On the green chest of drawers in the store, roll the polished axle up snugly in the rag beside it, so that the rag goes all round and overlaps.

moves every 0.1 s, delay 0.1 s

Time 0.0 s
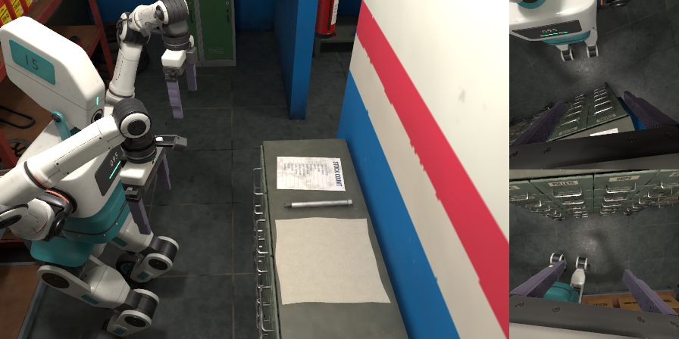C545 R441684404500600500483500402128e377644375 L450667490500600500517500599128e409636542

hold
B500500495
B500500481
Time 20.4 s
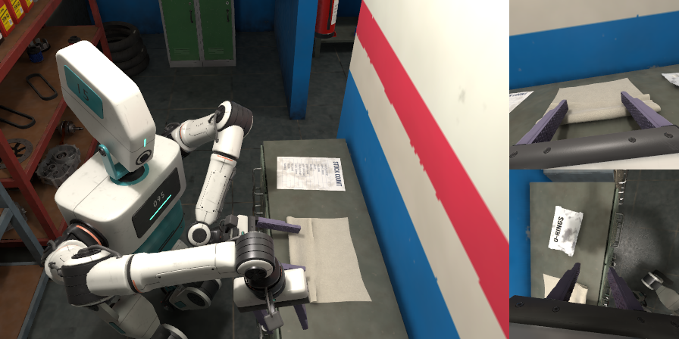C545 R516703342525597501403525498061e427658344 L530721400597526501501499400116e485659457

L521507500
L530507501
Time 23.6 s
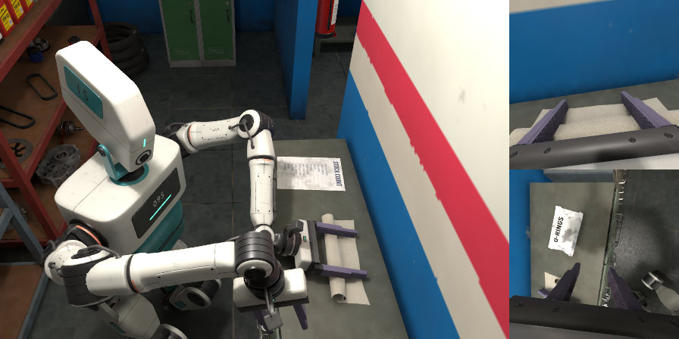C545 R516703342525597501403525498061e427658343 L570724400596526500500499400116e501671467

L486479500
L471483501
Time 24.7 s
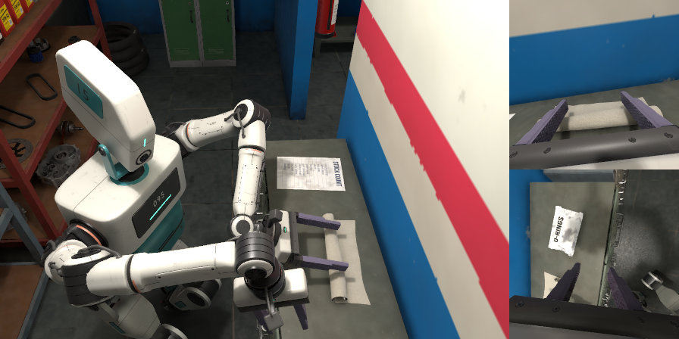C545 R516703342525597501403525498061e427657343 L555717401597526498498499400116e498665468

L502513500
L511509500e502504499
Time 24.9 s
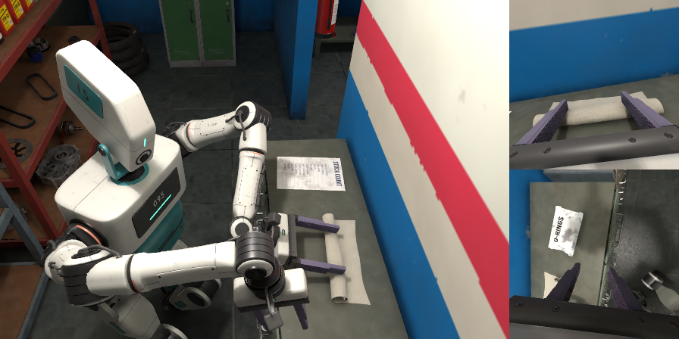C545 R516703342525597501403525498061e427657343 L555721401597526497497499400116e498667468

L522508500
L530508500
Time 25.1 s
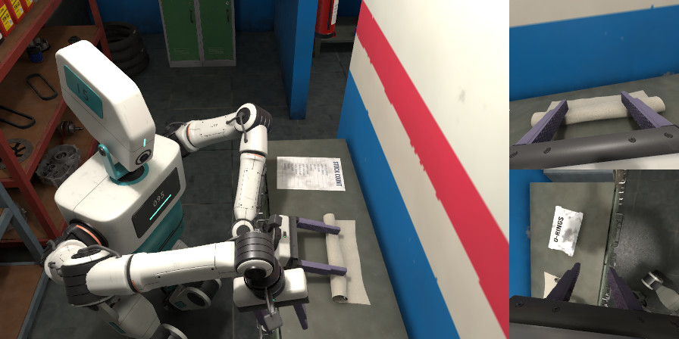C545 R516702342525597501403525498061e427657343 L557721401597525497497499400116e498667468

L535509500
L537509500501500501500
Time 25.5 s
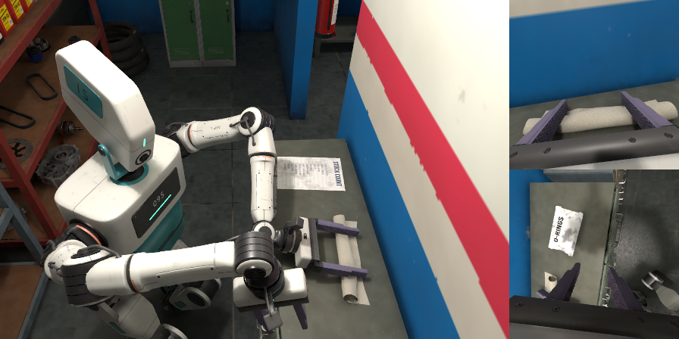C545 R516702342525597501403525498061e427657343 L573723400597525498498499400116e502673469

L529508501e504509498
L517498501
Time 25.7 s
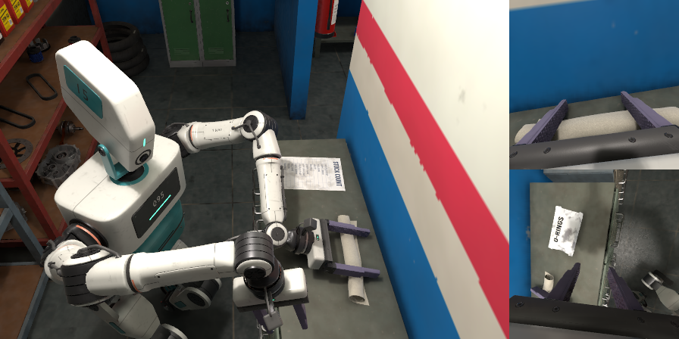C545 R516702342525597501403525498061e427657343 L580724400597526498499498400116e503675468

L503486500
L484480500
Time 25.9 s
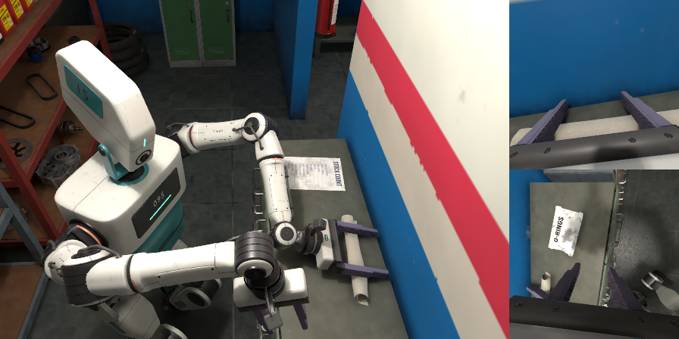C545 R516703342525597501403525498061e427658343 L583723401596526498499499400116e503673469

L469482500
L467487500
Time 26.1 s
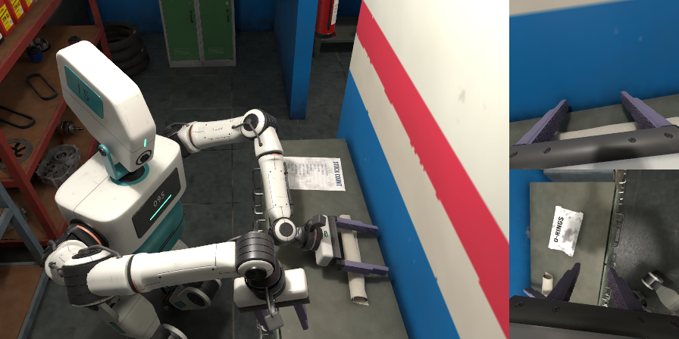C545 R516703342525597501403525498061e427658344 L578718401597526498498499400116e501670470

L474492501
L485496501
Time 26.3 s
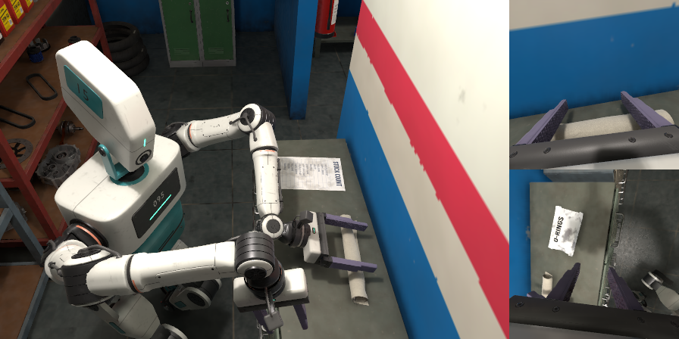C545 R516703342525597501403525498061e427658344 L571716401597526498498499400116e500667471

hold
L500500500
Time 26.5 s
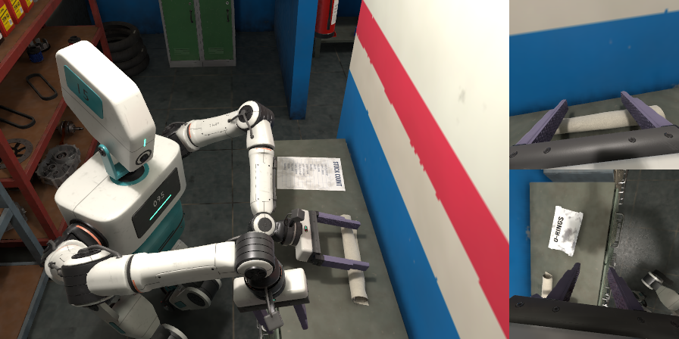C545 R516703342525597501403525498061e427658344 L568715401597526498498499400116e500667471

hold
L500499500500500500512
L496495500e496494499
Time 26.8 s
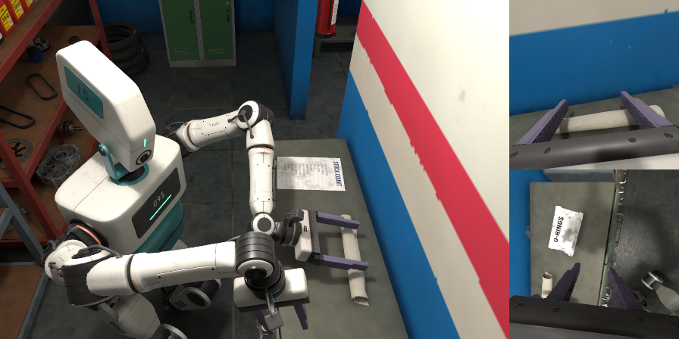C545 R516703342525597501403525498061e427657344 L568715401597526498498499400116e500667471

L490489500
L478480499500499500500
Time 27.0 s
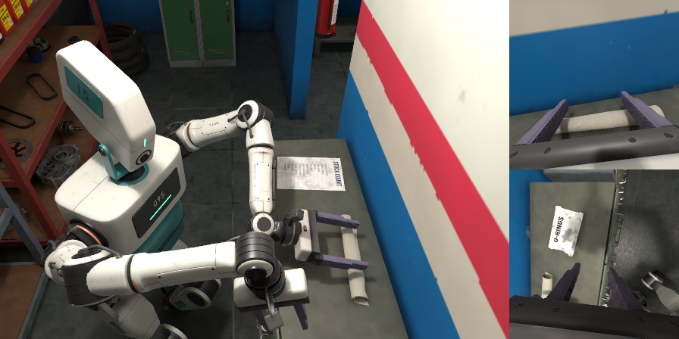C545 R516703342525597501403525498061e427657343 L567714401597526498498499400116e498665471

L468473499
L457469498500499500500
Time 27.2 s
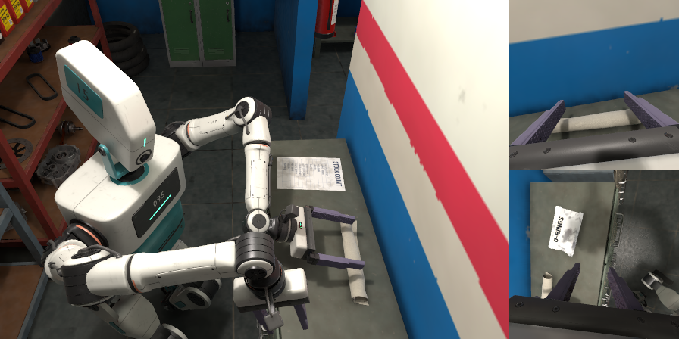C545 R516703342525597501403525498061e427657343 L562709401597526499499499400128e496661471

L452470499500498500500
L457475499e480482496
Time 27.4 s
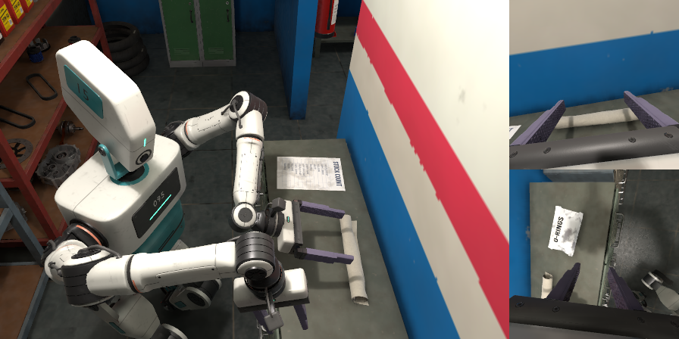C545 R516703342525597501403525498061e427657343 L552702400597526499499499400128e492657471

L466481499500498501500e482486496
L480488500
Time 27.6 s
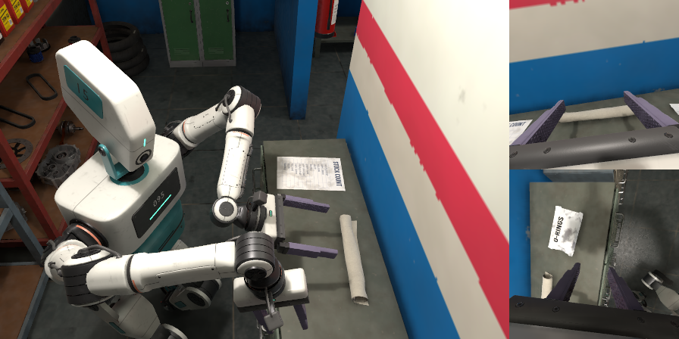C545 R516703342525597501403525498061e427658344 L543697400597526500500499400128e487653470

L491495500
hold
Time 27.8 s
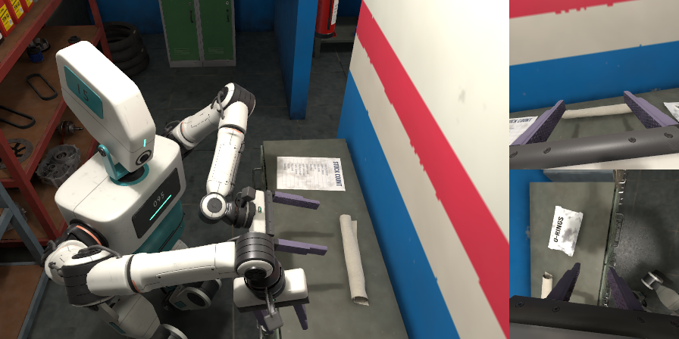C545 R516703342525597501403525498061e427658344 L539695400596526501502499400128e486653470

hold
hold
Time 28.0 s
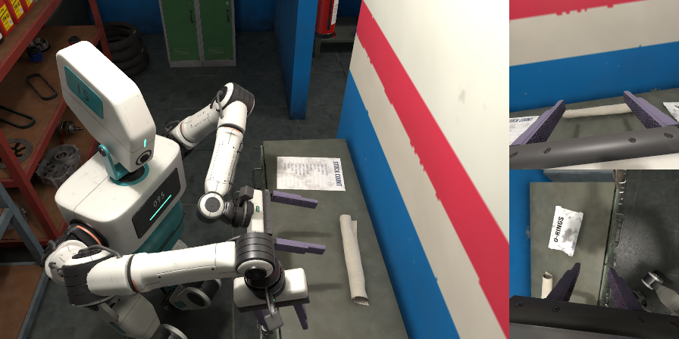C545 R516703342525597501403525498061e427658344 L539695400596527501502499400128e486652469

hold
hold
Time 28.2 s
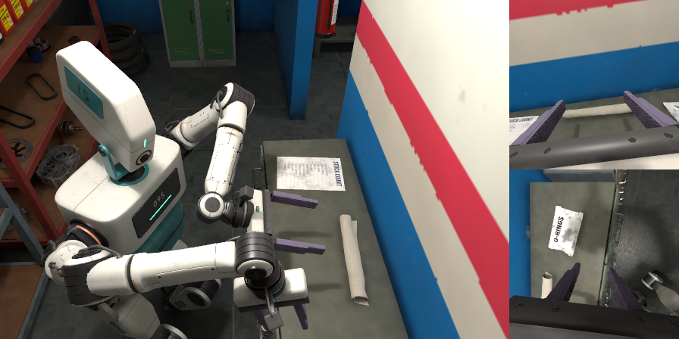C545 R516703342525597501403525498061e427658344 L539695400596527501502499400128e486653469

hold
hold
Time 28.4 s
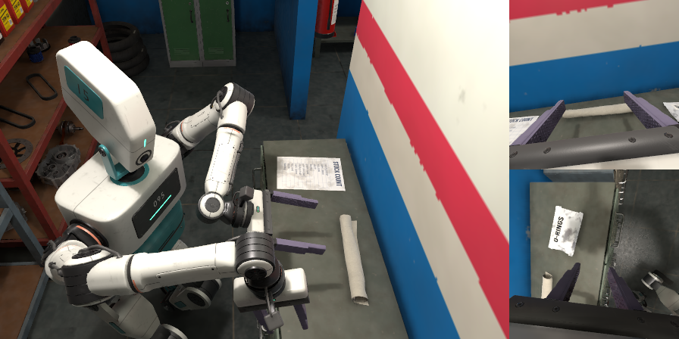C545 R516703342525597501403525498061e427658344 L539695400596527501502499400128e486653469

hold
hold
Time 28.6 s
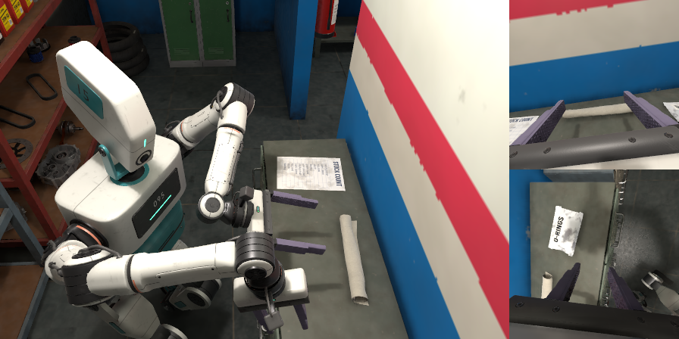C545 R516703342525597501403525498061e427658344 L539695400596527501502499400128e486653469

done
